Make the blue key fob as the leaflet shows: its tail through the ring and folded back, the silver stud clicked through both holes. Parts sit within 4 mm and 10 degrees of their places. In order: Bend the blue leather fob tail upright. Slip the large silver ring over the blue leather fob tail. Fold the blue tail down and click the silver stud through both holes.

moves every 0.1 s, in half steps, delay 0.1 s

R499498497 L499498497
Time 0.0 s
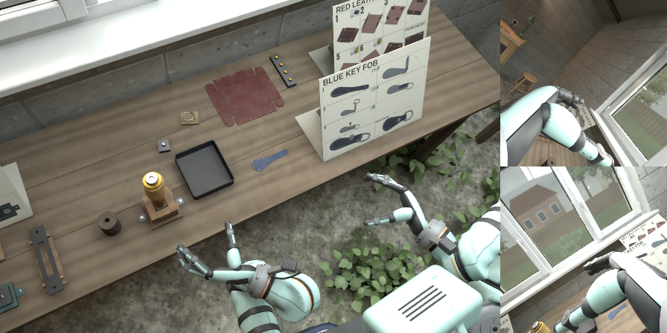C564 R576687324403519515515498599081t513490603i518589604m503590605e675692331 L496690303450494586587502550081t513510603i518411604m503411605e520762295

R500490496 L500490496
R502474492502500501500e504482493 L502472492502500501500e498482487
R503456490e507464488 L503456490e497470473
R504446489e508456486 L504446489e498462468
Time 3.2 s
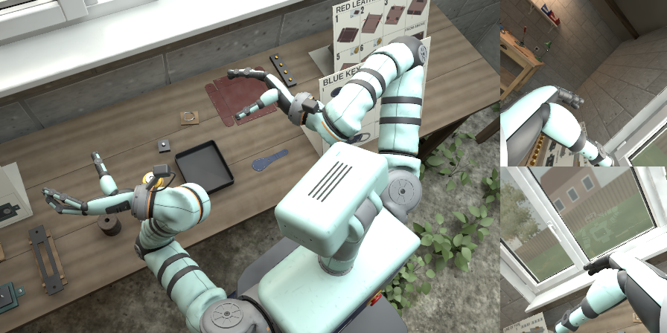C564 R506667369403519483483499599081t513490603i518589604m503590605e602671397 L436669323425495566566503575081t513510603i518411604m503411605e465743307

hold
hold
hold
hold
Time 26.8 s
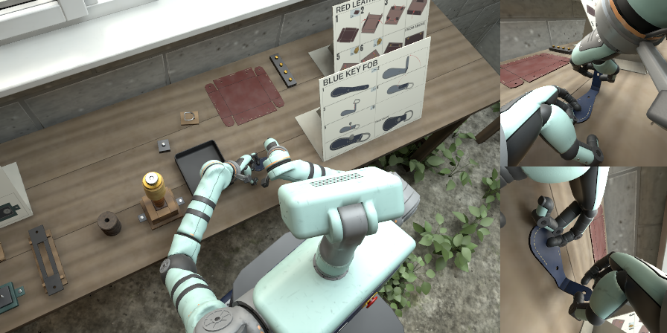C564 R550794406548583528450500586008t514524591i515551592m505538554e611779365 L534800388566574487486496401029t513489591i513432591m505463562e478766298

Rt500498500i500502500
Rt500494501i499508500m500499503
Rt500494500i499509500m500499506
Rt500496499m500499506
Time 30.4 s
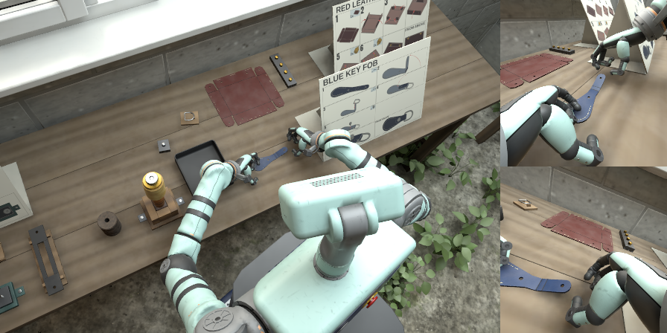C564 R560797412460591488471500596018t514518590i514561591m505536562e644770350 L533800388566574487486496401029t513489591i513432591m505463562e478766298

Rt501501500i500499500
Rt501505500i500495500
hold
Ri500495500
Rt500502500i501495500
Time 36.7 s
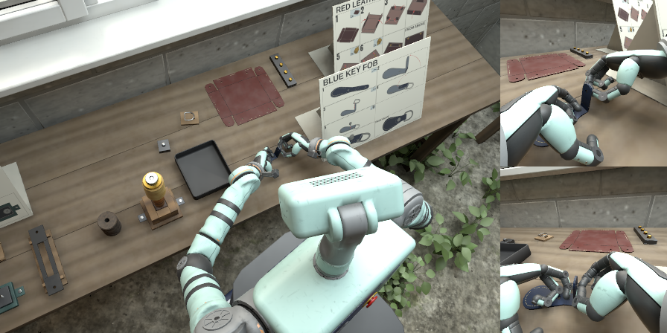C564 R550794406430568477470500595000t514533590i517542591m505536558e645772345 L548800397571570512521495402029t513489591i513433592m505463562e488769300

R490498492 L501508496e506486520
R482498490 L501506494
R478498489 Li498497501
R478498487
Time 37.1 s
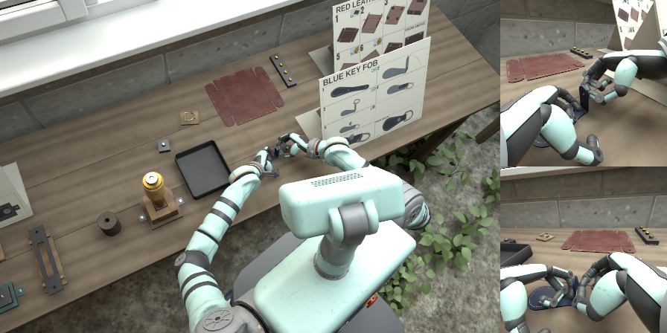C564 R548794405430568477470500595000t514533590i517542591m505536558e643773344 L548800397571570512521496402028t513489591i513433591m505463562e487768301

R483500486t501502499
R488502489 Li498497502
R493500494 Li498496502
hold
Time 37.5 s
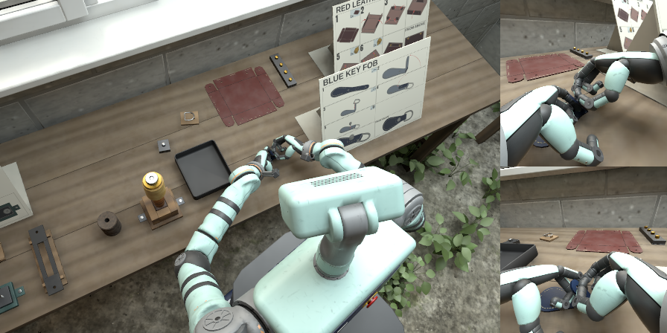C564 R544794403430568477470500595000t515533590i517542591m505536558e640775343 L548800397571570512521496402028t513489591i513433591m505463562e487768301

R499500496t500502499
R499500496
Li498496502
hold
R497500497 Li498495502
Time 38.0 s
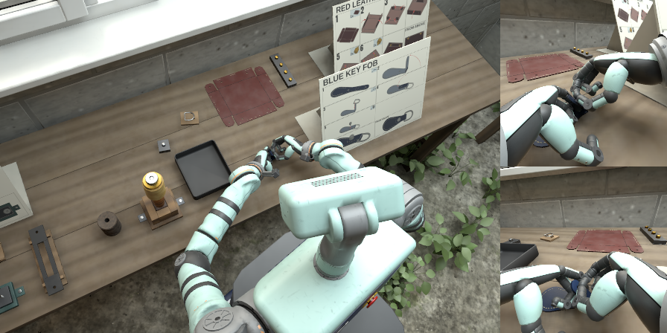C564 R544794403430567477470500595000t514533590i517542591m505536558e640775343 L548800397571570512521496402028t513489591i513433591m505463562e487768301

R495502495
R499500496i500499499
R504496501
R513494505
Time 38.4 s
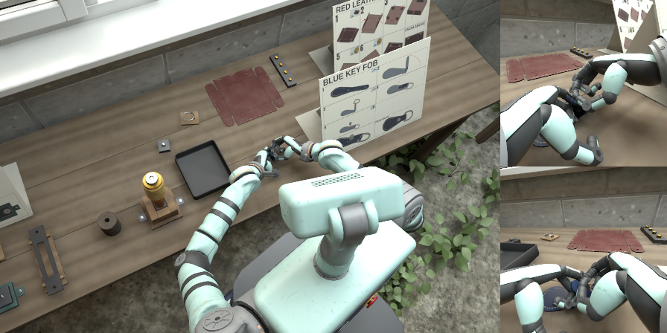C564 R544795403430567477470500595000t514533590i517542591m505536558e640775343 L548800397571569512521496402028t513489591i513433591m505463562e487768301

R522494511 Li498495502
R524492513 Li498494502
R520490510
R513492505
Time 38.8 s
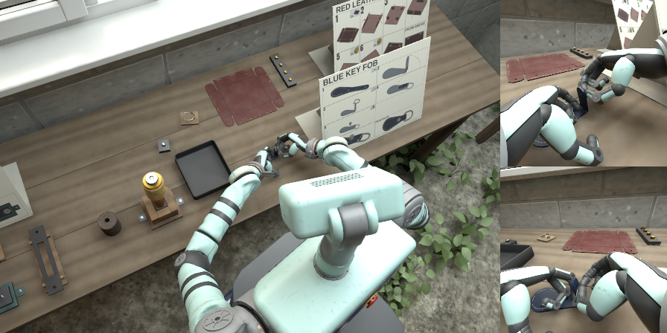C564 R548793405430567477470500595000t514533590i516543591m505536558e644772345 L548800397571570512521496402029t513489591i513433591m505463562e487768301

hold
R500498498
hold
hold
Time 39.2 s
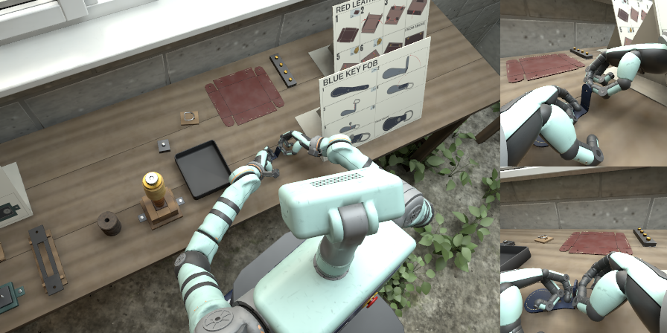C564 R550792406430568477470500595000t514533590i516543591m505536558e645771346 L548800397571570512521496402029t513489591i513433591m505463562e487768301

L501498496i497494502
L501490496
L503490497
L506490499i499499500
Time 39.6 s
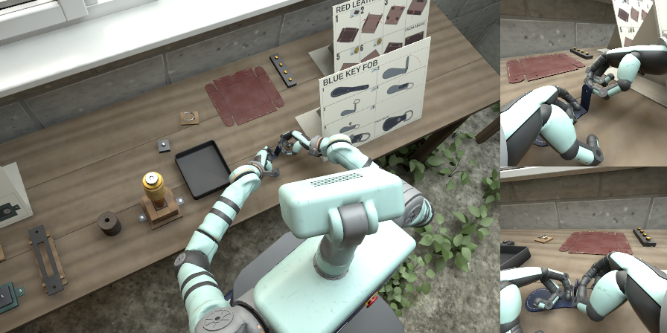C564 R550793407430568477470500595000t514533590i516543591m505536558e646771346 L548799397571570512521495402031t513489591i512429593m505463562e486768301

L505496497i501504499
L503506497i501505498
L501512496e506486518
Rt500501499 L499510494e502484519
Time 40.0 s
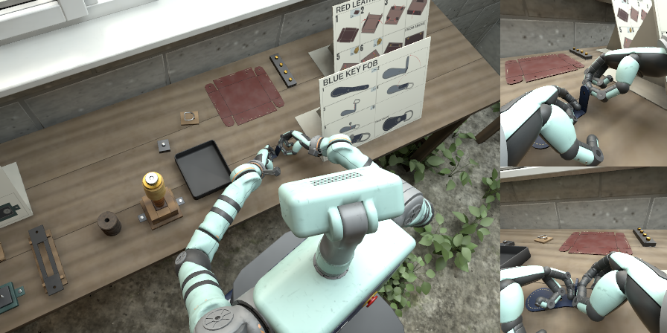C564 R550792406430567477470500595000t514533590i516543591m505536558e646771346 L549799398571570511521495402030t513489591i513430592m505463562e487767302

Li500501500e504486517
L499506494
Li499501501
Li498500501
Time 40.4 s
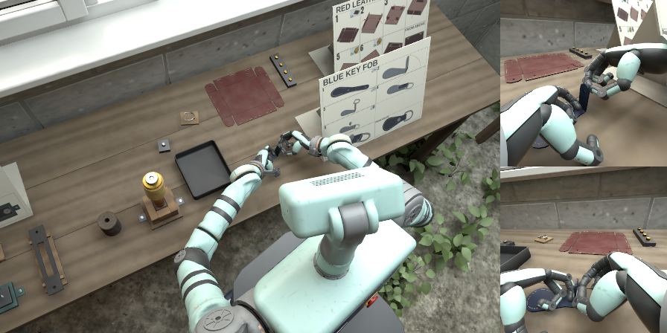C564 R550792406430567477470500595000t514533589i516542591m505536558e646771346 L549800398571570512521496402029t513489591i514432591m505463562e486766302

R497500497
R491506496502498498500
R483510494502496498500
R479506491 Li498500502
R478502487 Li497500502
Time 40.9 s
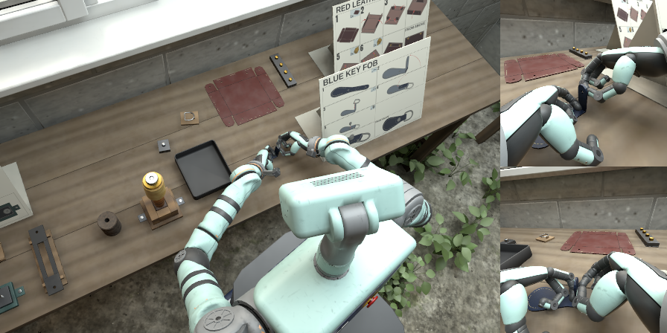C564 R548794406430568477468500595000t514533589i516542591m505536558e644772346 L549800398571570512521496402029t513489591i514432591m505463562e486766302

R483500486t501502500
R486502489
R493502492
R502498498i500498499 L501506494
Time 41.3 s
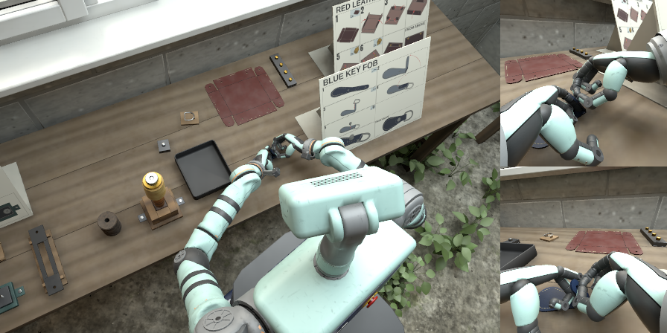C564 R545794404430568477468500595000t514533589i516543591m505536558e641774345 L549800398571570512521496402028t513489591i513433591m505463562e486766302

R513494507 Li498498501
R522492511
R524490511
R520490510 Li497497502
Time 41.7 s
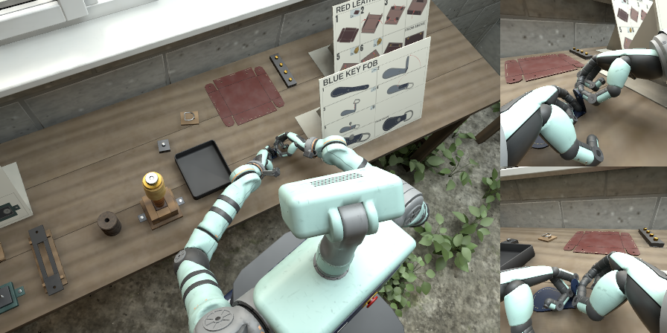C564 R547794406431568477468500595000t515533590i516543591m506536557e644772347 L549800398571570512521496402028t513489591i513433591m505463562e486766302

R511492504
Rt500501499
hold
R498500498 Li497496501
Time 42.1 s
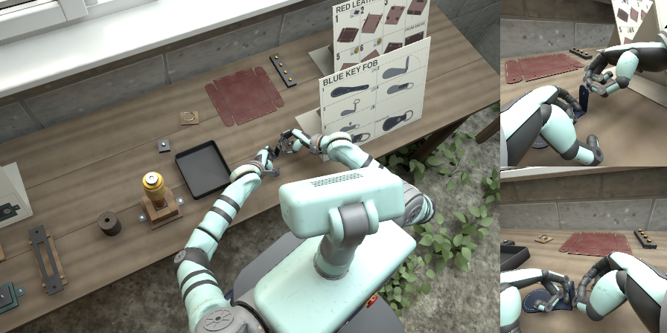C564 R550792408431568477468500595000t515533590i516543591m506536557e646769348 L549800398571570512521496402028t513489591i513433591m505463562e486766302

hold
R498494498501500496500t500501500i501500500 L499502494
R500478500503500488500t499492503i499509502m500500502 L497492493
R489464506505502485500t499482502i498521502 L490484490
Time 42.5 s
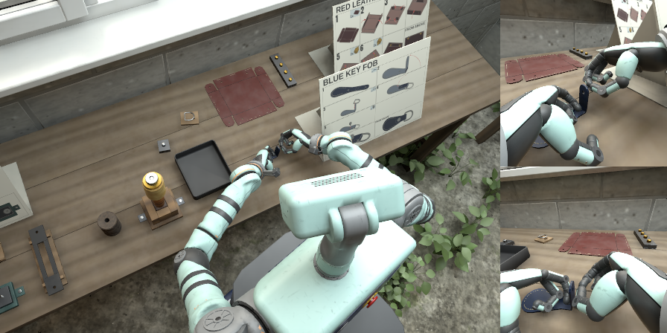C564 R550792408431569477468500595000t514533590i516542591m506536557e646769348 L549800398571570512521496402029t513489591i513433591m505463562e486766302

R464456517505504485500t497479501i496524500m500500505 L474480480498502500500i499499500
R439456526503504486500t499484499 L461484473500510502500i500502499
R423462533503506488500 L462494476499522504500
R412474537504508491500 L465500482499528506500i501502499
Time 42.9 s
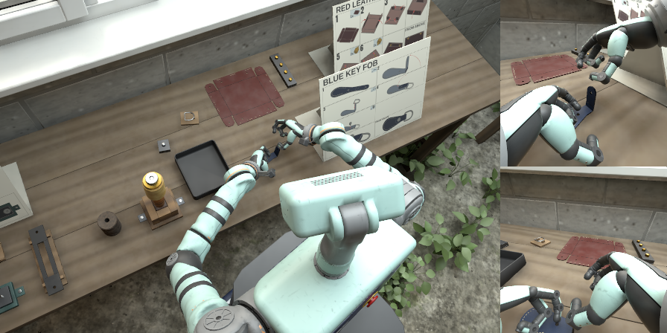C564 R543784412439577481470500596024t512514592i513565592m505536562e639770360 L544797395570570509518495402030t513489591i512430592m505463562e480765300

R407486533504506491500 L466502487499530506500
R405494531502506490500 L470502485499530504500i500501500
R406498529502506492500 L474504486499528504500
R406498529504506493500 L484508488499520504500
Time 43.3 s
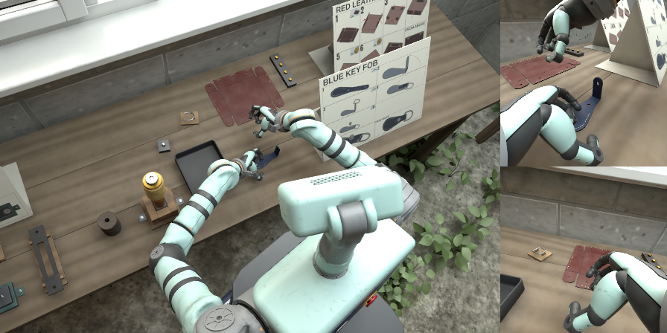C564 R523781421444582485475501597029t513511591i513568592m505536563e617772374 L536798391568573494496495400029t513489591i513432591m505463562e471758303

R404498529504508493500 L493512492500510502500
R404500529504508493500 L499512494
R406504529502506492500 L499506494
R410514528502506492500
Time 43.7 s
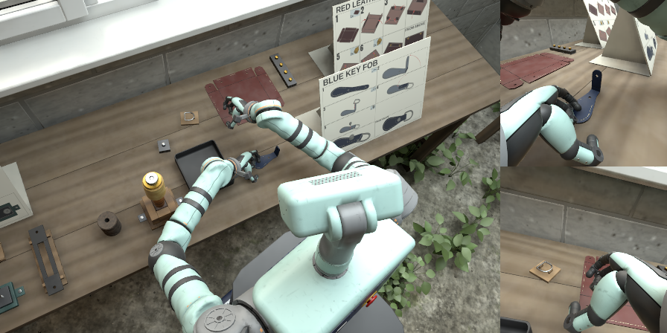C564 R502781428448585490481500598029t513511591i513568592m505536563e594770380 L534800390566574487487495401029t513489591i514432591m505463562e472757304

R421524524504506493500
R435528519503506495500
R455524511501504496500
R474516505501502496500
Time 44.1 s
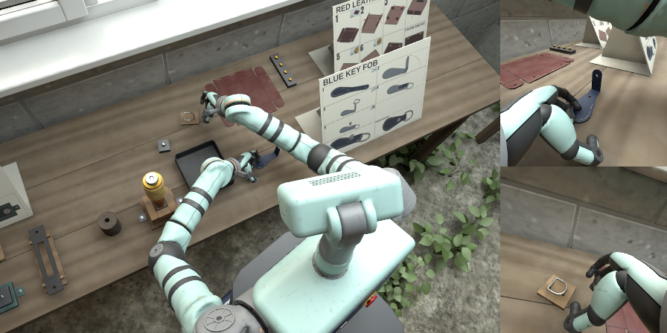C564 R484785434453588493485500599029t513511591i513568592m505536563e575764382 L534800390566574487487495401029t513489591i514432591m505463562e472757304

R490508500 Li498499501
hold
Li498499502
Li498499502
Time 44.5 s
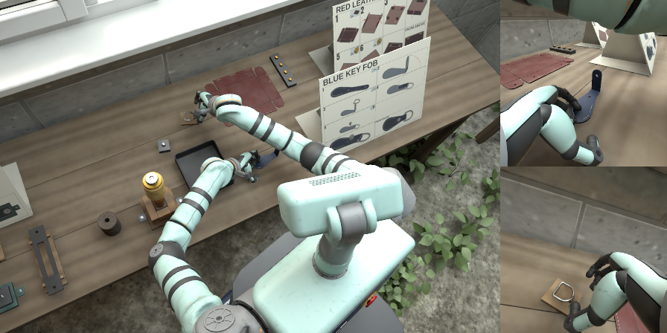C564 R481788436454589493486500599029t513511591i513568592m505536563e571762382 L534800390566574487487495401029t513489591i514432591m505463562e472757304

R497502497
R486508497500502500500 Li498499502
R476516499
R467524501500502502500
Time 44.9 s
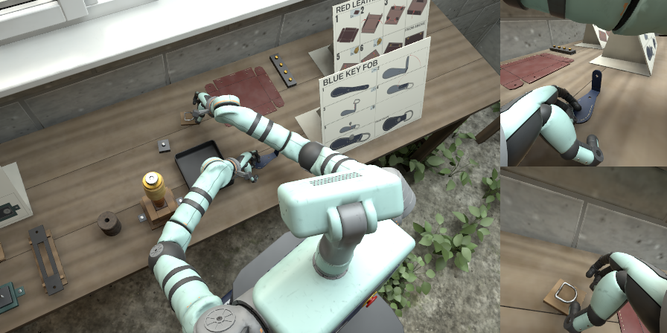C564 R479789436454589494487500599029t513511591i513568592m505536563e570761382 L534800390566574487487495401029t513489591i513432591m505463562e472757304

R467526499502502502500 Li498499501
R480524498502502500500
R495522497
R499518496
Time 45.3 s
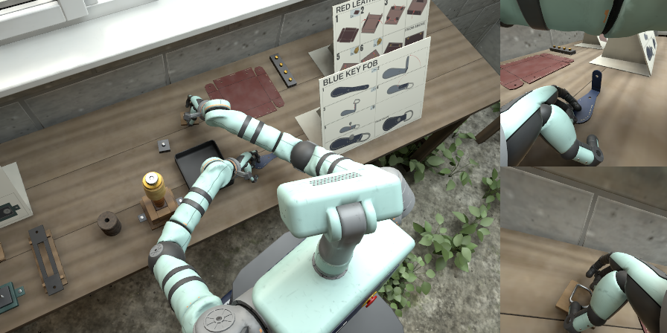C564 R473795437454588494488500599029t513511591i513568592m505536563e564759381 L534800390566574487486495401029t513489591i513433591m505463562e472757304

R501514496
R501506494 Li498498502
hold
hold
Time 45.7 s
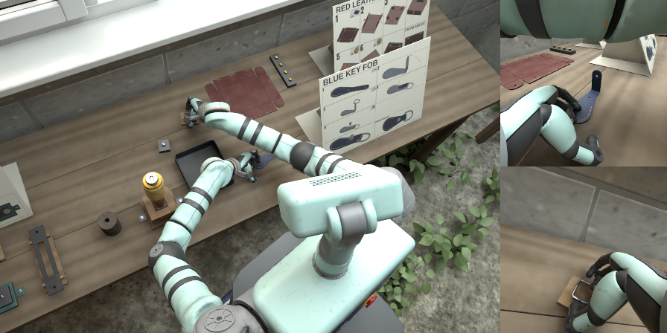C564 R473798437453588495488500599029t513511591i513568592m505536563e563759380 L534800390566574487487495401029t513489591i513433591m505463562e472757304

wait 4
Li497498501
hold
R503498497 Li497497501
hold
Rt501506500i501496500
R501498494i501495500
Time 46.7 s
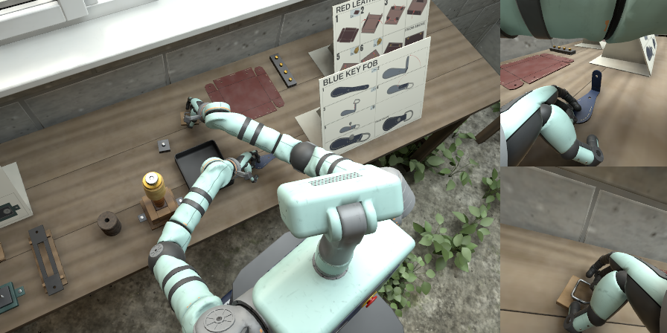C564 R473798437453588495488500599029t513511591i513568592m505536563e563759380 L534800390566574487487495401029t513489591i513432591m505463562e472757304

Ri501495500
Ri500495500
Ri500495500
Ri500495500
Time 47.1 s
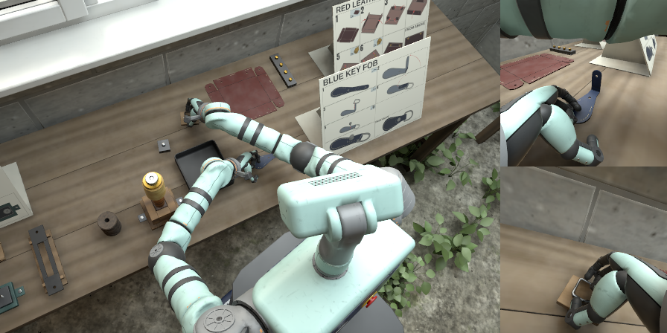C564 R473798436453588495488500599020t514517591i514562592m505536563e564759380 L534800390566574487487495401029t513489591i513432591m505463562e472757304

Rt500502499i501495500
Rt500499499i500499499
Rt500501499i500499499m500500498
Rt500502499i500497499m500500497
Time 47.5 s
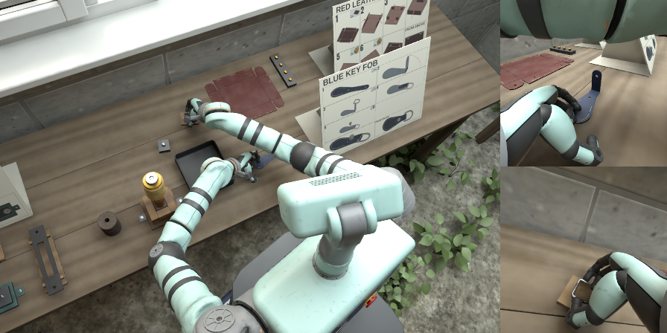C564 R473798436453588495488500599019t514516590i514559591m505536563e564759380 L534800390566574487487495401029t513489591i513432591m505463562e472757304

R501494496t500503500
R501484496m500500497
R506476493
R515468489500498500500m500500498
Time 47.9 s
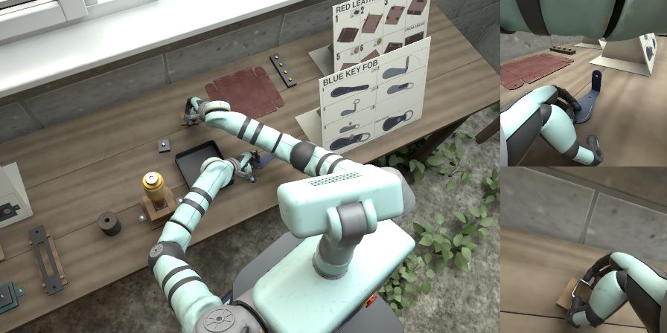C564 R473796436453588495488500599017t514517591i514558592m506536559e564759380 L534800390566574487487495401029t513489591i513432591m505463562e472757304

R528464485500494500500
R539464480500492500500e540508515
R548466476500492500500e548512514
R553470474498490498500
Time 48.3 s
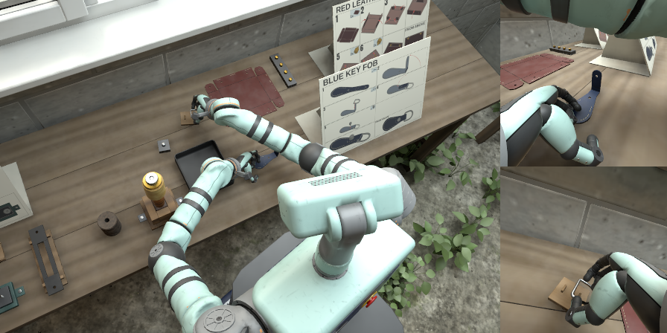C564 R480788433453588493484499599017t514518591i514558592m506536558e570762381 L534800390566574487486495401029t513489591i513432591m505463562e472757304

R557474473498488498500
R564478471500488500500
R566484467500488500500m500500499
R571492464498488500500t500502499
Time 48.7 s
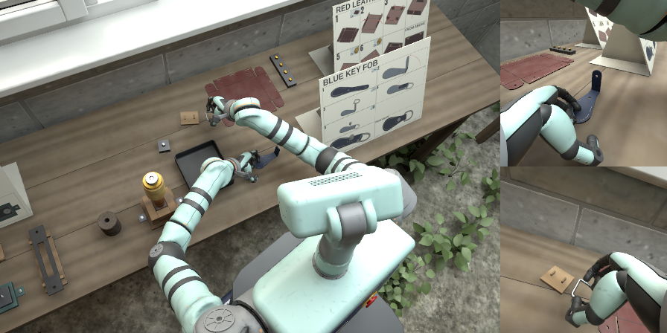C564 R493783428454588490476499597017t514518591i514558592m506536558e583767381 L534800390566574487486495401029t513489591i513432591m505463562e472757304

R577498465498488498500
R577500465498486498500
R577500465498486500500
R577500465498488500500
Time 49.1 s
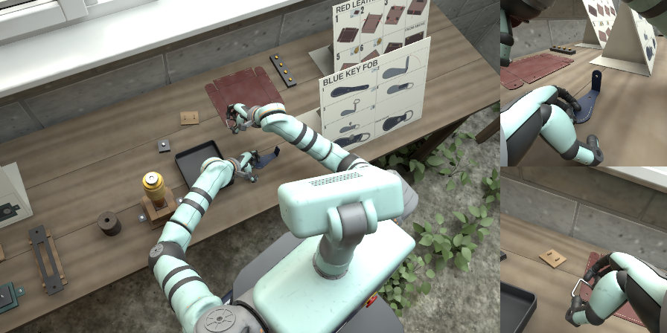C564 R510782421456588485467499594017t514518591i514559592m506536557e600771379 L534800390566574487487495401029t513489591i513432591m505463562e472757304

R577500463498488498500
R577500463498486498500e586484488
R575500465500486500500e587480486
R573502466500488500500e580480478
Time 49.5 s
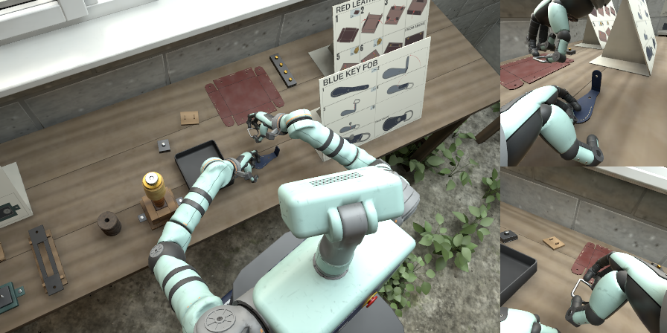C564 R528782414458589481458499591017t514518591i514559592m506536557e619771375 L534800390566574487486495401029t513489591i513432591m505463562e472757304

R566506467498488500500e571482474
R556512469498490500500
R544516475498492498500
R535514479500492498500t500501499
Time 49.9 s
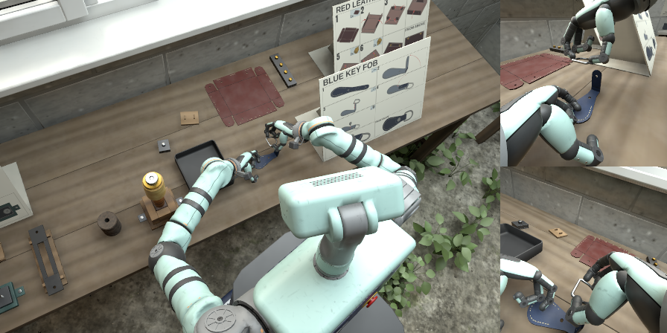C564 R542784407459588478452500588017t514518591i514559592m506536557e636767368 L534800390566574487487495401029t513489591i513432591m505463562e471757304

R524510485500494500500
R512504492
hold
R499500496
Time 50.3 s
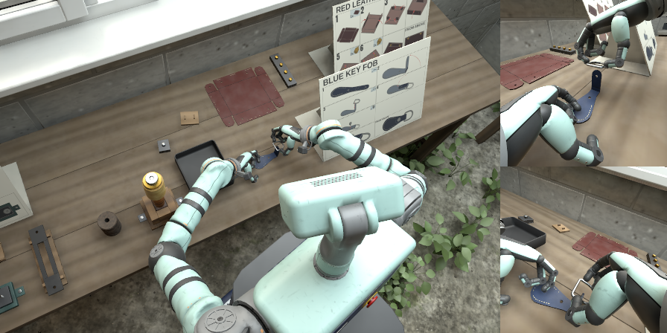C564 R546786405460588476449500586017t514518591i514559592m506536557e642766364 L534800390566574487487495401029t513489591i513432591m505463562e471757304

hold
R499504496
R500516498500496498500
R500526498500494498500
R502532498501496496500
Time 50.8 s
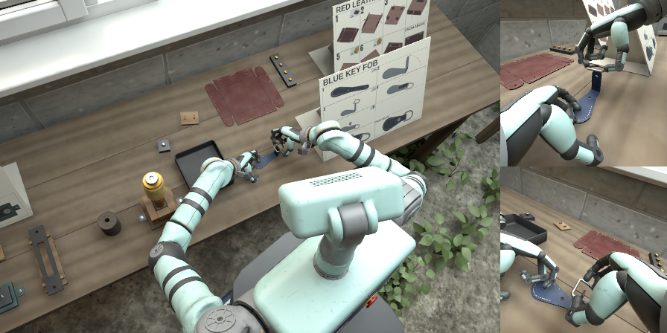C564 R547789405461589476447500585017t514518591i514559592m506536557e642766364 L534800390566574487487495401029t513489591i513432591m505463562e472757304

R504534499
R504532499503500497500
R502528498503500497500
R502522498503500497500 Li498497502
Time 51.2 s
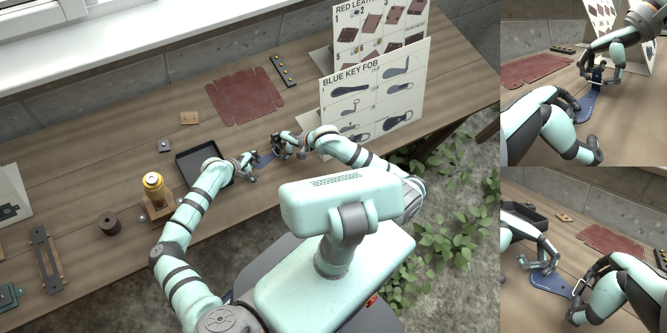C564 R548796405463590476446500584017t514518591i514559592m506536557e642767361 L534800390566574487487495401029t513489591i513432591m505463562e471757304

R500516498503500495500
R500514498
R500512498503500497500
hold
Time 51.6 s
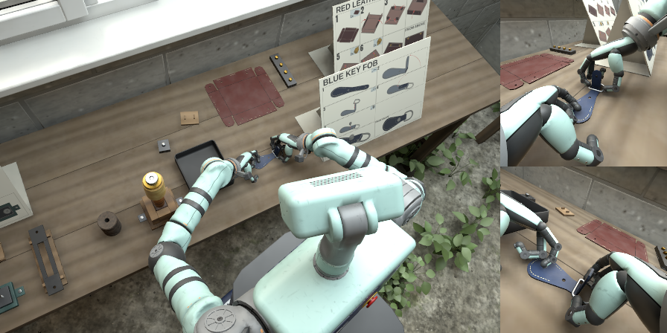C564 R548800406466591478446500584017t514518591i514559592m506536557e641769360 L534800390566574487487495401029t513489591i513432591m505463562e471757304

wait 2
Rt500501500i500499500
Rt500499500i500501500
hold
Rt500498500i500502500
Rt500497500i500503500
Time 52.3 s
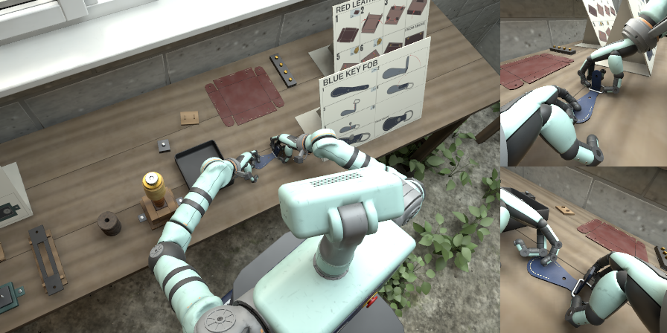C564 R548801406467592478446500584018t514518591i514559592m506536557e641769359 L534800390566574487487495401029t513489591i513432591m505463562e471757304

Rt499495500i499506500
Rt498494500i499507500m500500503
Rt498496500m500500504
Rt499498500m500500504
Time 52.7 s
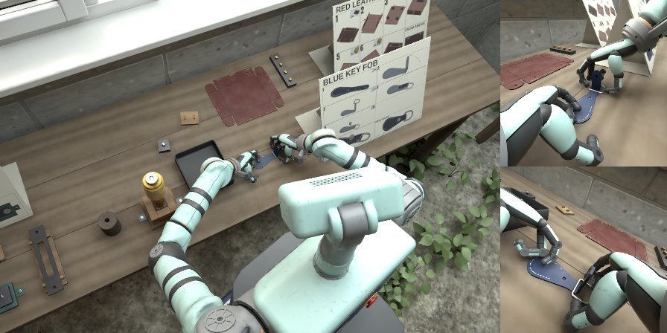C564 R548801406467592478446500584025t513513591i513565592m506536557e641769359 L534800390566574488487495401029t513489591i513432591m505463562e471757304

R498498498m500500503
R498486498t501500500
R498468498
R500452498
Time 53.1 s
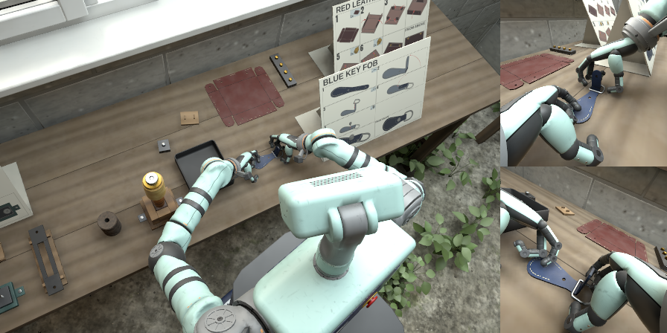C564 R548800406467592479446500584028t512511591i513568592m506536562e641769360 L534800390566574488487495401029t513489591i513432591m505463562e471757304

R498440498e500482531
R498446498
R499460496
R498476498
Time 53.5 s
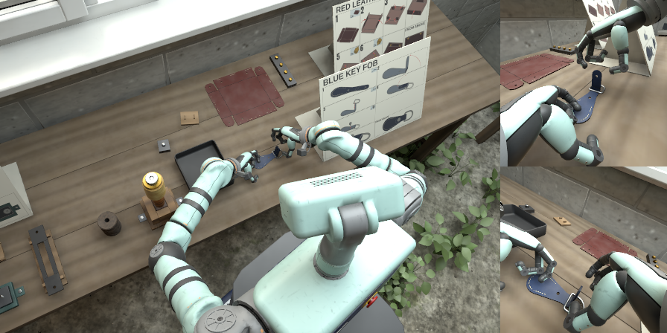C564 R548788406467592479446500584028t513511591i513568592m506536562e642765365 L534800390566574487487495401029t513489591i513432591m505463562e472757304

R498490498
hold
hold
Ri500501500m500500501
Rt501498505i500504506m499501508
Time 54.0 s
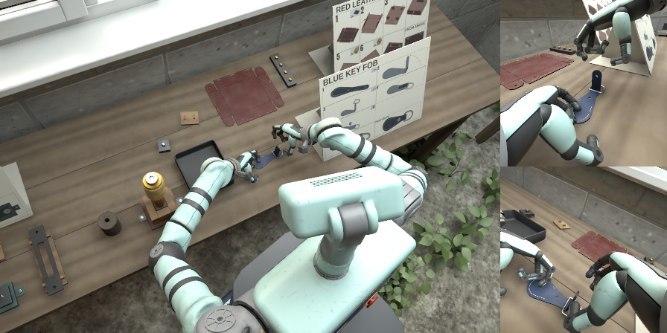C564 R548785406467592478446500584028t513511591i513568592m506536562e642763367 L534800390566574488487495401029t513489591i513432591m505463562e472757304

Rt501491511i502512512m499508525
Rt502484512i504518511m499530538 Li498497501
Rt500483508i504516506m501550534
Rt499487503i505508502m501540520
